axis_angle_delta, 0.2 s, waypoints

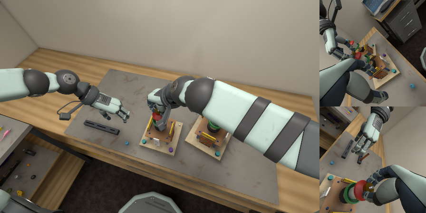R 466 36 235, 0 0 -100, 44 90 0, 19, tips 12 24 104, 20 54 105, 5 56 105, -8 36 47. L 410 181 204, 0 0 -100, -21 98 0, 51, tips 13 -8 105, 20 -71 106, 5 -71 105, -8 -34 56. Base. Camera 219 -87 675, 50 23 -83, 32 -94 -7

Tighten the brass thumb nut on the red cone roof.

right position: 0.0 0.0 0.0; rotation: -0.12 0.01 0.99 0.3; gripper: 0.4; thumb: 0.2 1.5 -0.4; index: -0.1 -0.8 -0.3; middle: 0.0 -0.6 -0.2; ring: 0.0 0.0 0.0
left position: 0.0 0.1 0.0; gripper: 5.1; thumb: 0.0 -0.1 0.1; index: 0.0 0.0 0.0; middle: 0.0 0.0 0.0; ring: 0.0 0.0 -0.1
base: 0.0 0.0 0.0
